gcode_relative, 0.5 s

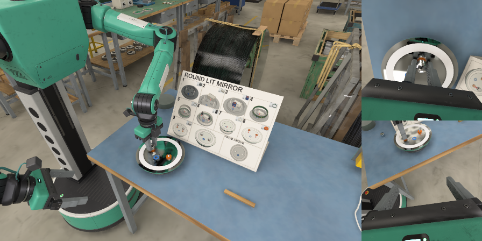R 491 -347 132, 33 68 -65, 90 -43 1, 110. L 563 -46 57, 0 0 -100, 17 99 0, 23. Base. Camera 949 -536 686, -35 69 -63, 90 44 -2

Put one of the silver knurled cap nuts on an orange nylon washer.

T2 G91 G1 X0.4 Y0.2 Z-1.2 A0.2 B0.4 C-1.5 S37.9
